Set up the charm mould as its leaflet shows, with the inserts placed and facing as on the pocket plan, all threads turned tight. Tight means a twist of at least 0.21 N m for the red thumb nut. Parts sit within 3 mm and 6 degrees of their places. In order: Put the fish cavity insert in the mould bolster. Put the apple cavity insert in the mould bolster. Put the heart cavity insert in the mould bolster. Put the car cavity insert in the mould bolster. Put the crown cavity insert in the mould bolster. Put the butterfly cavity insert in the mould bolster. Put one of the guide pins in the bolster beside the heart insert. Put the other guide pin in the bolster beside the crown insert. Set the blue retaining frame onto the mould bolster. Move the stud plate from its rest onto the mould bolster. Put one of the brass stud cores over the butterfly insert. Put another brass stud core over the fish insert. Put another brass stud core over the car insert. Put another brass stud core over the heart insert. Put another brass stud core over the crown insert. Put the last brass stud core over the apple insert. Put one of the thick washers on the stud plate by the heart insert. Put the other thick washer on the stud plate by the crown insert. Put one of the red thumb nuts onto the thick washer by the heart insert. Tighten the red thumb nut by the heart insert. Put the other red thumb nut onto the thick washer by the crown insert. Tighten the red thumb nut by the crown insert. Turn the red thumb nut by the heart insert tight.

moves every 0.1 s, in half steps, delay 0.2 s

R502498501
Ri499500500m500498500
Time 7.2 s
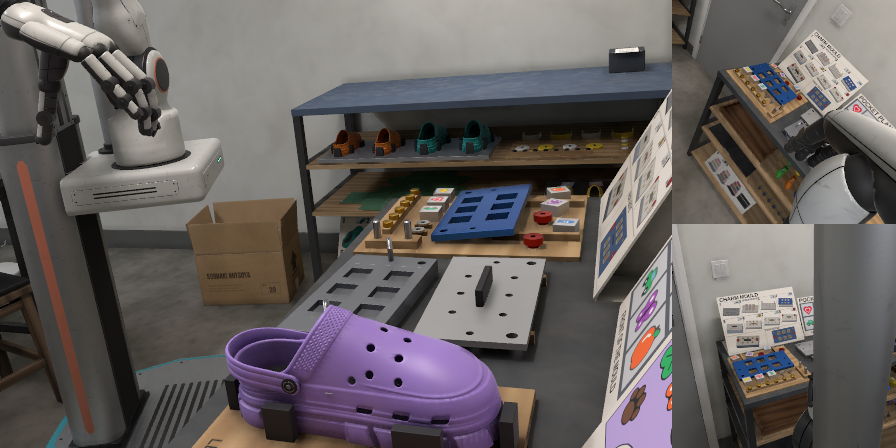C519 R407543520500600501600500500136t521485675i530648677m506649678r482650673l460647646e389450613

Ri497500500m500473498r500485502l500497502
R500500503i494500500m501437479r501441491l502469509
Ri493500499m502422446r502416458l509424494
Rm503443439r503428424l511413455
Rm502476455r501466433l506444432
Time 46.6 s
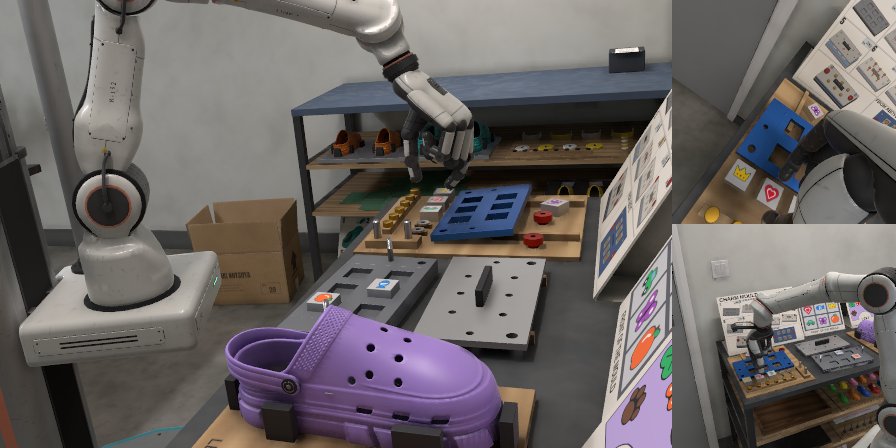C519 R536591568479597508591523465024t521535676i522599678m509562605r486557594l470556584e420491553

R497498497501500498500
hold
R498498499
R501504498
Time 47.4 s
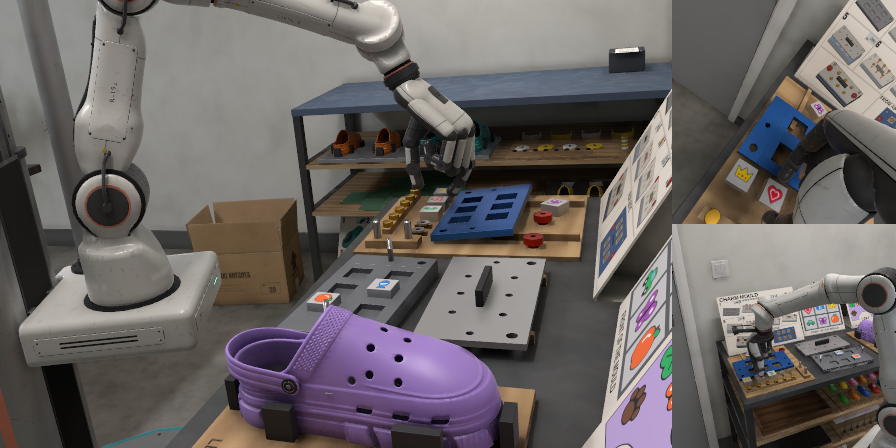C519 R537594568479597509591522465024t521535676i522599678m509562605r486557594l470556584e420491553

R485504503
R481500505498500499500
R479498506i499499500
R478498508
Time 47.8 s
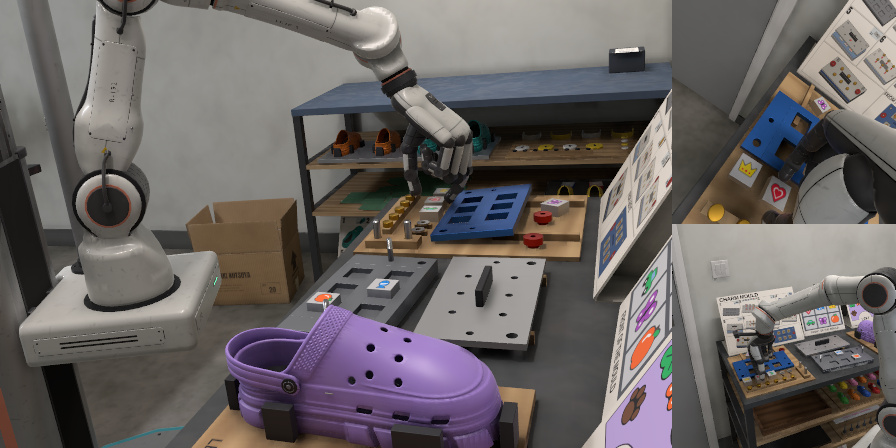C519 R535596569480598509591522465023t521535676i522599678m509562605r486557594l470556584e420491553

R477498507
R481498505i500499500
R483498505
R489498504
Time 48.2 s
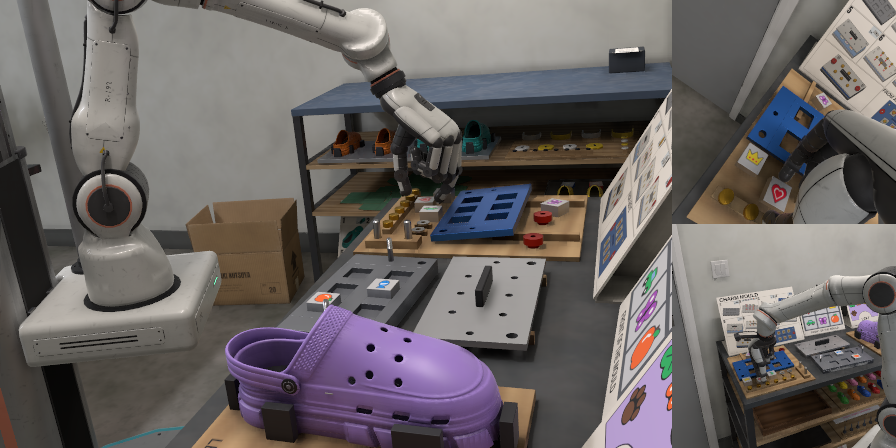C519 R530596571480598508591521465023t521535676i521599678m509562605r486557594l470556584e415490553

R492496501
R496490499
R500482497
R501482498
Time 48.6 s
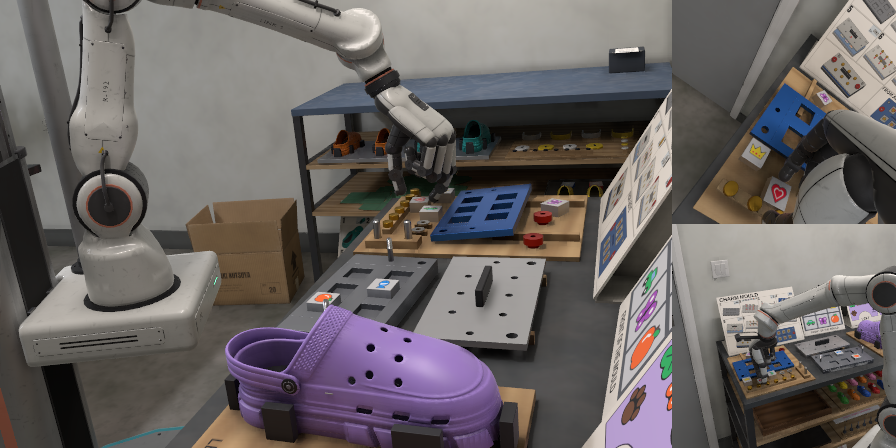C519 R529595571480598508591521465023t521535676i521599678m509562605r486557594l470556584e414490553

R501490498
hold
hold
R498498499
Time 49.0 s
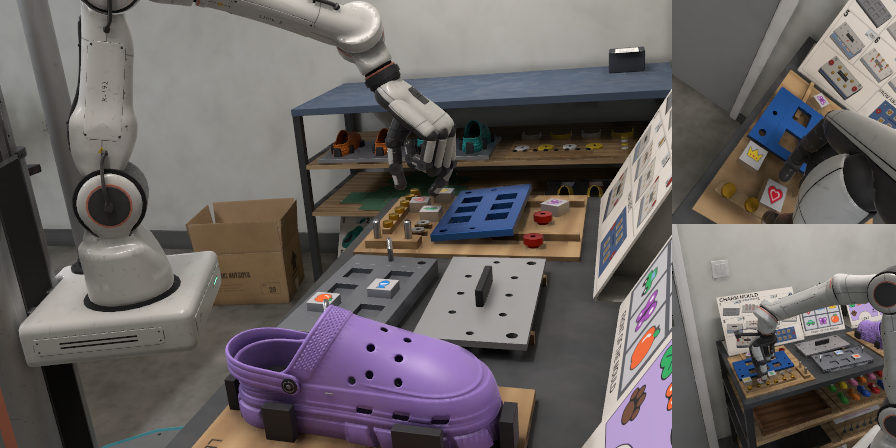C519 R529593571480598508591522465023t521535676i521599678m509562605r486557594l470556584e414490553

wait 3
R498498499
hold
hold
R498488499500504500500
R498482499498512499500
R498486499497526497500
R497494497494540498500
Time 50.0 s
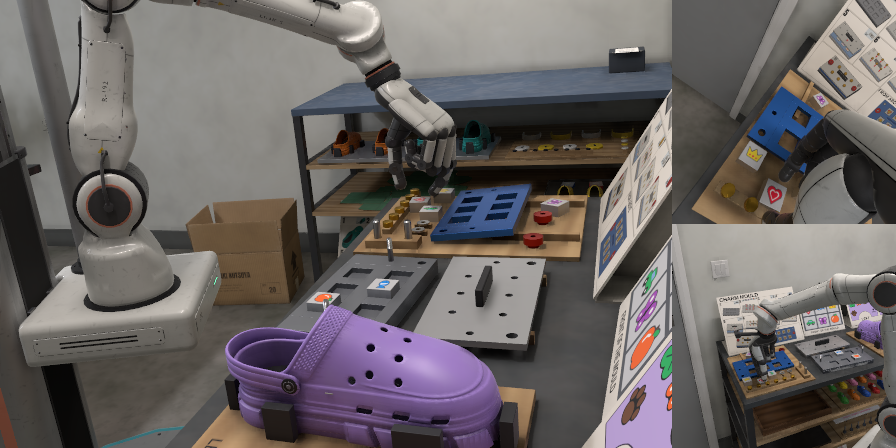C519 R529592571480598508591522464023t521535676i521599678m509562605r486557594l470556584e413490553

R497498497493548497500
R497498500493552497500
R497500500491554498500
R498500499491556498500
